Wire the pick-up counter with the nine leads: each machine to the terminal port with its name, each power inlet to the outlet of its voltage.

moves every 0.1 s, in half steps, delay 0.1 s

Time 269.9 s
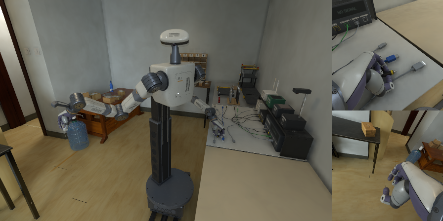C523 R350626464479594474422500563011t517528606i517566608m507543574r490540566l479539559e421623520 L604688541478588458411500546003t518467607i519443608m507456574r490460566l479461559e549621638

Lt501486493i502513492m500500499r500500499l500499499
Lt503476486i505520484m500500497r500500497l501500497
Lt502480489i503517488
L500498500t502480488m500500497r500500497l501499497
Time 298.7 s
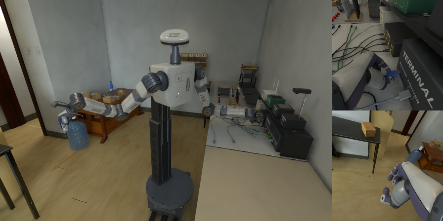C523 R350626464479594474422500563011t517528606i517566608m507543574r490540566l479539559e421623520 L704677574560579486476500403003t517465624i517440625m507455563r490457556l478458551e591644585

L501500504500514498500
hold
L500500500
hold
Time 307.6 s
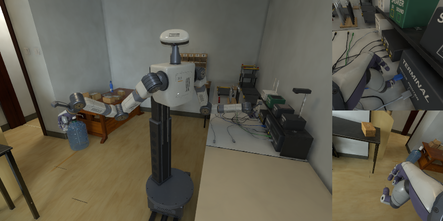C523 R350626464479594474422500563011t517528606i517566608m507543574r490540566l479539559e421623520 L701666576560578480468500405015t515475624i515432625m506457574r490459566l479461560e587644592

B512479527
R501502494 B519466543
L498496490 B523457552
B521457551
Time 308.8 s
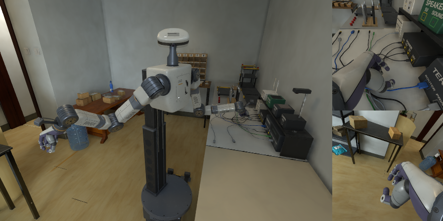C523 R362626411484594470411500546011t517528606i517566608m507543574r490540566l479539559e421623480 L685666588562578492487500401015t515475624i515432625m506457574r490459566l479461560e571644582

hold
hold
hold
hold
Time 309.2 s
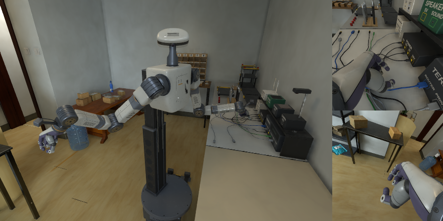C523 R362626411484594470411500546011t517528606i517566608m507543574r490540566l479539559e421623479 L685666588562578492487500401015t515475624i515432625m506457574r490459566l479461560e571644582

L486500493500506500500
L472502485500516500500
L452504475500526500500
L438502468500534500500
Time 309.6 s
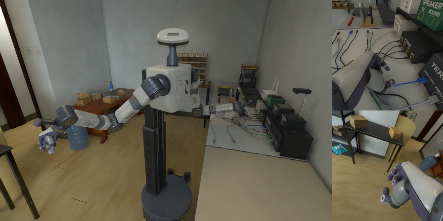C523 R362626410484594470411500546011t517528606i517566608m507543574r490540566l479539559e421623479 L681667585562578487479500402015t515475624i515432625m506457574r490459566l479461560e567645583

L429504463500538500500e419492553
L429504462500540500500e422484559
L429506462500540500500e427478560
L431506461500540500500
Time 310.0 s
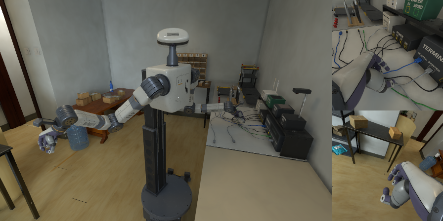C523 R362626410485594470411500546011t517528606i517566608m507543574r490540566l479539559e421623479 L667667577556578472455501411015t515475624i515432625m506457574r490459566l479461560e552644593

L431504461498540500500
L431504461498540502500
L431504461500540502500
L431504461500540500500e458450562
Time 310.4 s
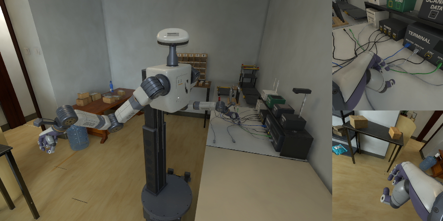C523 R362626410485594470411500546011t517528606i517566608m507543574r490540566l479539559e421623479 L650668568544578456429500429015t515475624i515432625m506457574r490459566l479461560e536636606

L431506461500540500500
L433506461500540500500
L433506461500540500500
L433504461498540500500
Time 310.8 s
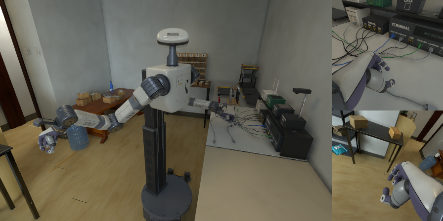C523 R362626410485594470411500546011t517528606i517566608m507543574r490540566l479539559e421623479 L637669560532578447414501449015t515475624i515432625m506457574r490459566l479461560e530628615

L430504459498540502500
L432504459500540500500e508442551
L433504461500540500500
L433506461500540500500
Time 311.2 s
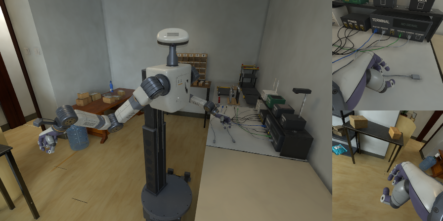C523 R362626410485594470411500546011t517528606i517566608m507543574r490540566l479539559e421623479 L621670550514579440402501478015t515475624i515432625m506457574r490459566l479461560e530614628

L432506459500540502500
L432504457500540500500
L432504457500540500500
L432504459500538500500
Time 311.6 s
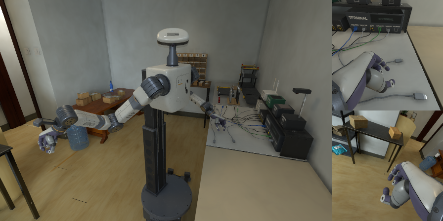C523 R362626410485594470411500546011t517528606i517566608m507543574r490540566l479539559e421623479 L608671543499579438400500503015t515475624i515432625m506457574r490459566l479461560e534608633

L434504458500538500500
L435504460500538502500
L448504468500532502500
L463502477500522500500
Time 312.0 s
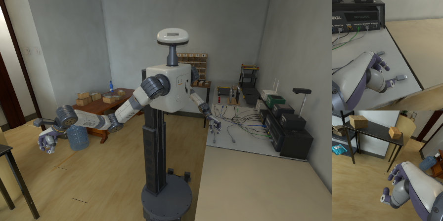C523 R362626410484594471411500546011t517528606i517566608m507543574r490540566l479539559e421623479 L593672534481579442405500531015t515475624i515432625m506457574r490459566l479461560e545601637

L481500488500512500500
L493500495
hold
hold
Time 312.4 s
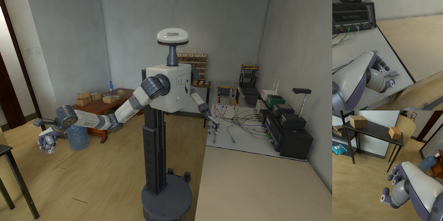C523 R362626410485594470411500546011t517528606i517566608m507543574r490540566l479539559e421623479 L590672532478579443407500536015t515475624i515432625m506457574r490459566l479461560e548601637

hold
L506510491t500496499i500503499
L510522480t501484496i502515496m500500498r500500498l500500498
L514534471t500494499i500506499m500499500r500500499l500500499
L516540468t501483495i502516495m500499498r500500498l500500498
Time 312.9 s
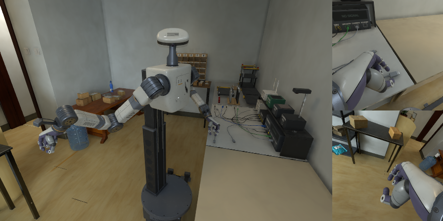C523 R362626410485594470411500546011t517528606i517566608m507543574r490540566l479539559e421623479 L591674530478579443407500536008t516470623i516436624m506457573r490459566l479461559e549604636

L512536477498498500500t499509503i498492503m500500502r500500501l500500501
L504528489t499510503
L500518498500500500500m500500502
L500512500
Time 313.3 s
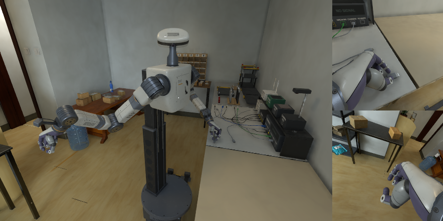C523 R362626410484594471411500546011t517528606i517566608m507543574r490540566l479539559e421623479 L594682526478578442406500535006t515468624i515438625m506457574r490460566l478461559e550612631

hold
hold
hold
hold
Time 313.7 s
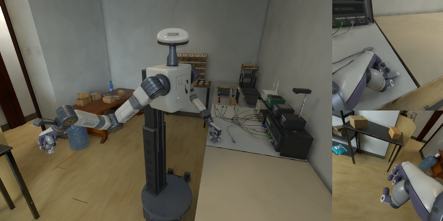C523 R362626410485594470411500546011t517528606i517566608m507543574r490540566l479539559e421623479 L594683526478579442407500536013t515473625i515434626m506456575r490460566l478461559e550612631

Lt500493500i501506500
hold
Lt500493500i501507500
Lt500496499i500504499
Lt501486495i502515495m500500498r500500498l501500499
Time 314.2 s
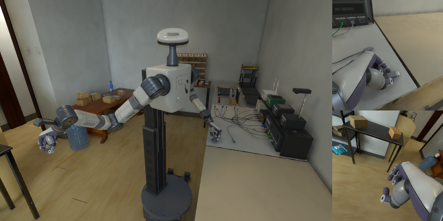C523 R362626410485594470411500546011t517528606i517566608m507543574r490540566l479539559e421623479 L594683526478579442407500536005t515468625i516439626m506456575r490460566l478461559e550612631

Lt502475490i504524489m500500497r500500497l501500497
Lt504471487i506528486m500500497
Li503528486m500500497r500500497l501500497
Lt507472488i500528486m500500497r500500497
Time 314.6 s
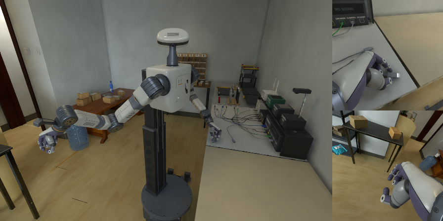C523 R362626410485594470411500546011t517528606i517566608m507543574r490540566l479539559e421623479 L594683525478579442407500536002t512465624i519441625m506456571r490460563l479461557e550612631

L500498500m500500497l500500498
L500490500m500500497r500500497l500500498
L500478500e508488509
L500472500t506470487m500500497r500499497l500499498e508484511
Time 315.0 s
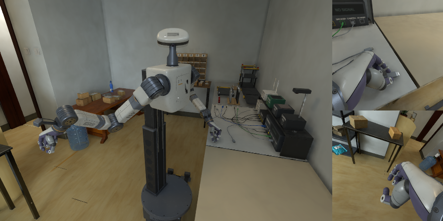C523 R362626410485594470411500546011t517528606i517566608m507543574r490540566l479539559e421623479 L594681526478579442407500536003t514467624i516441625m506456567r490460559l479460554e551611632

L500470500e506484509
L500476500i505527487m500500497r500499498l500499498e504488507
Le503494504
hold
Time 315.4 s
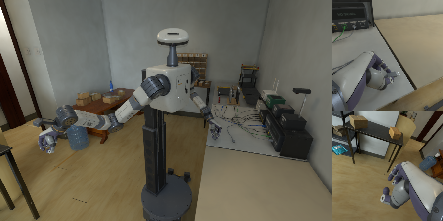C523 R362626410485594470411500546011t517528606i517566608m507543574r490540566l479539559e421623479 L594676526478579442407500536003t515466624i517441625m507456564r490459557l478459552e552609633

Lm500499498r499499499l500499499
L500500500
L502498500
L510494500500492500500
L523488501500484500500
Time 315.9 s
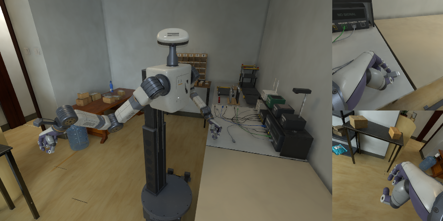C523 R362626410485594470411500546011t517528606i517566608m507543574r490540566l479539559e421623479 L594676526478579442406500535003t515466624i517441625m507455562r490458556l478458551e552609633

L539482502500472500500
L551476502500466500500
L558470502500460500500
L558470504500460500500
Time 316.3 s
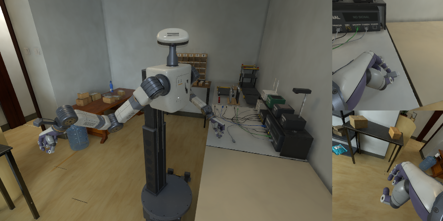C523 R362626410485594470411500546011t517528606i517566608m507543574r490540566l479539559e421623479 L603672526490579439401500516003t515466624i517441625m507455562r490458556l478458551e544614630

L560470502500460498500
L559472500500460500500e469558439
L557476499500460500500e476562431
L555480497502458500500e482564422
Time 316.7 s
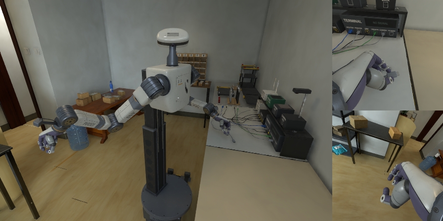C523 R362626410485594470411500546011t517528606i517566608m507543574r490540566l479539559e421623479 L616666526507578438401499488003t515466624i517441625m507455562r490458556l478458551e535625619

L550488494502460500500e482564412
L547494490500460500500e484560401
L545500489500460500500e495552405
L542500487500460500500e519542425
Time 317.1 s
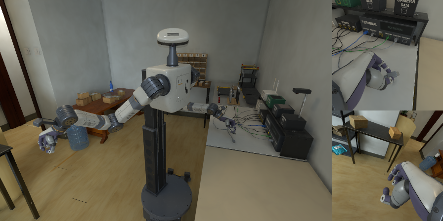C523 R362626410485594470411500546011t517528606i517566608m507543574r490540566l479539559e421623479 L628664525526579444410499457003t515466624i517441625m507455562r490458556l478458551e532640597

L544500485502460500500e544532444
L544502487502460500500e557526451
L546500486500460500500e564522454
L545500489500460500500e566520452
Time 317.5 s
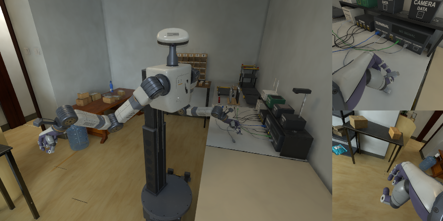C523 R362626410484594470411500546011t517528606i517566608m507543574r490540566l479539559e421623479 L636664523539579453423500436003t515466624i517441625m507455562r490458556l478458551e539645589

L544498487500460500500e564518444
L546502484500462500500e568512445
L553506481500462500500e581504447
L564512475502464502500e585500438
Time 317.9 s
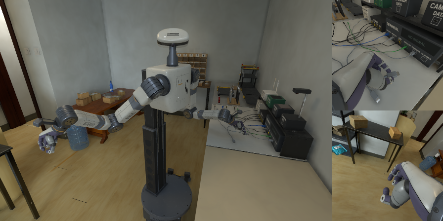C523 R362626410485594471411500546011t517528606i517566608m507543574r490540566l479539559e421623479 L647665520552579467447500415003t515466624i517441625m507455562r490458556l478458551e557649576

L578520464500466502500e596492429
L589528455500470500500e594486421
L593532454500472500500e595474423
L589532455500476502500e584468420
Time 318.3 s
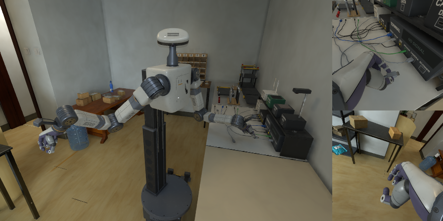C523 R362626410484594471411500546011t517528606i517566608m507543574r490540566l479539559e421623479 L663669514558579478465500406003t515466624i517441625m507455562r490458556l478458551e571647565

L581530465500484502500e565468429
L568530474500490500500e548472443
L554522483
L542514487
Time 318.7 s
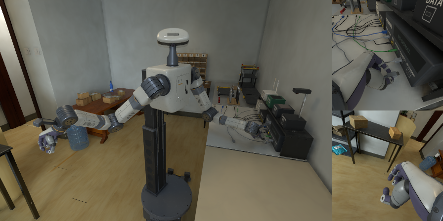C523 R362626410484594471411500546011t517528606i517566608m507543574r490540566l479539559e421623479 L680675507560579485476500403003t515466624i517441625m507455562r490458556l478458551e587640548

L529506492
L518502496
L508500498t506470487r500499499
hold
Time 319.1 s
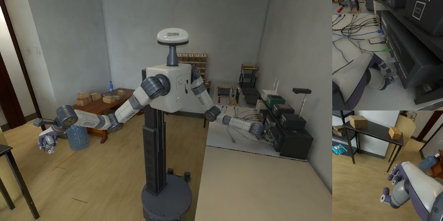C523 R362626410485594470411500546011t517528606i517566608m507543574r490540566l479539559e421623479 L684676506560579485476500403003t515466624i517441625m507455562r490458556l478458551e590638546

L500500500
hold
hold
L502500500500504500500
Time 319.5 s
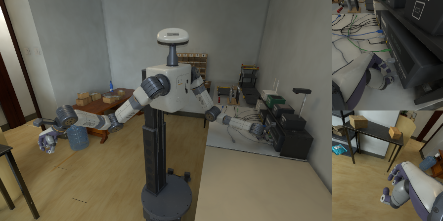C523 R362626410485594470411500546011t517528606i517566608m507543574r490540566l479539559e421623479 L684676506560579485476500403003t517466624i517441625m507455562r490457556l478458551e590637546

L504502497500510500500
L505504497500510500500
L506502499
L508500498
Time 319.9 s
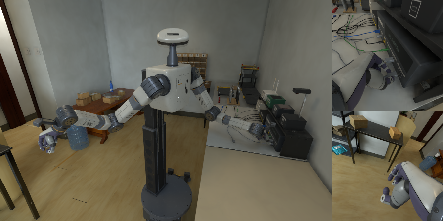C523 R362626410485594470411500546011t517528606i517566608m507543574r490540566l479539559e421623479 L685677505559579482471500404003t517466624i517441625m507455562r490457556l478458551e590638547

L507500496
L505500497
hold
hold
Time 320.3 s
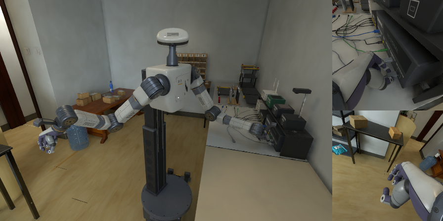C523 R362626410485594470411500546011t517528606i517566608m507543574r490540566l479539559e421623479 L686677505559579482471500404003t516466624i517441625m507455562r490457556l478458551e591637546

L505500497500498500500
L507500496500496500500
L509500494500494500500
L509500494500494500500
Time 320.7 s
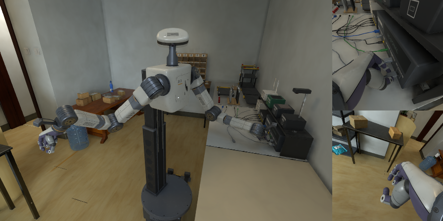C523 R362626410485594470411500546011t517528606i517566608m507543574r490540566l479539559e421623479 L686677505559579483472500404003t515466624i517441625m507455562r490457556l478458551e591637546

hold
hold
L509502496500494498500t507466484i506532484
L511500494500492498500t508462480i507536480
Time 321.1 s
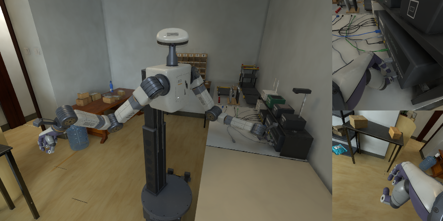C523 R362626411485594470411500546011t517528606i517566608m507543574r490540566l479539559e421623479 L687677505559579485476500403003t514466624i516441625m507455562r490457556l478458551e592636543

L513500491500490500500
L515500493498492500500i508536479
L513506495498494500500i508537479
hold
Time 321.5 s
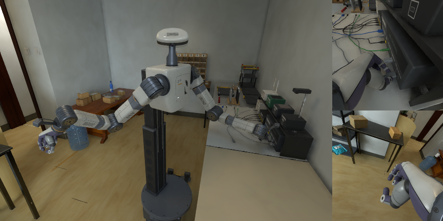C523 R361626410485594470411500546011t517528606i517566608m507543574r490540566l479539559e421623479 L687677504560579488481500402002t513465624i516440625m507455562r490457556l478458551e593634540

Li508536480
L511498496500500498500t511464482i508535481
L511494496
L513494495t510465483i507534482
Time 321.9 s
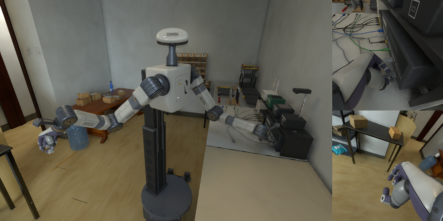C523 R361626411485594470411500546011t517528606i517566608m507543574r490540566l479539559e421623479 L687676504560579489482500402002t513465624i516440625m507455562r490457556l478458551e593634540

L514500497
L512506498t510467484i507533483
L512510498
L511512496
